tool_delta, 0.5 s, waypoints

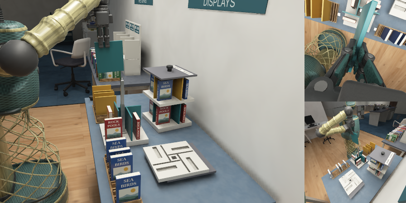R -225 190 1137, 3 100 6, 31 5 -95, 8. Base. Camera 725, 1 39 92, 100 -4 0

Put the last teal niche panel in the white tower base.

R501537617499500500492 B500500500
